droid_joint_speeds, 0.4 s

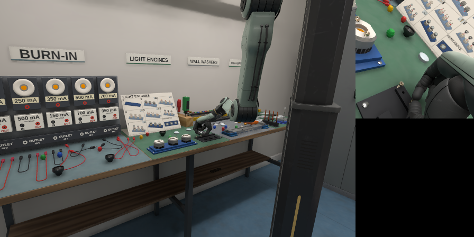R joints 64 4 87 40 -74 -71, 403 -346 814, 11 0 -99, 99 1 11, 0, tips 22 45 128, 25 66 130, 8 52 84, -13 48 74. Torso joints 750. Base. Camera -24 826 1233, 44 -86 -24, -89 -46 2

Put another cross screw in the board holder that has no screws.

[0.00, 0.00, 0.02, 0.00, -0.01, 0.01, 1.00, 0.000, 0.000, 0.000, 0.000, 0.000, 0.000, 0.000, 0.002, -0.009, 0.000, 0.003, -0.007, 0.000, 0.000, 0.000, 0.000]
